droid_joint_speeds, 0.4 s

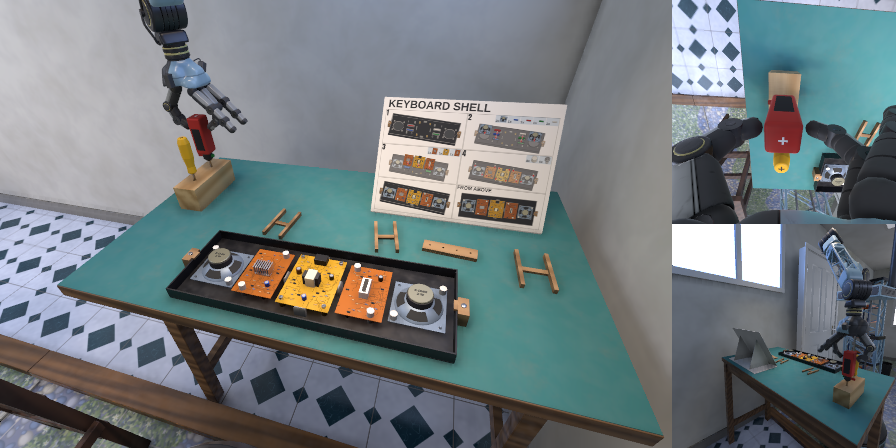R joints -9 74 34 83 123 -41 -35, 700 383 198, 1 -1 -100, 22 -97 1, 55, tips 0 -40 163, 30 125 157, 0 39 166, -30 125 157. Torso joints 910. Base. Camera 87 -413 523, 69 41 -60, 48 -88 -4

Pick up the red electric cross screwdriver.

[-0.06, 0.12, -0.08, -0.10, -0.02, 0.07, 0.02, 0.67, 0.000, 0.009, -0.009, 0.000, 0.000, 0.000, 0.000, -0.009, -0.011, 0.000, 0.000, 0.000, -0.001, 0.000, 0.000, 0.000]
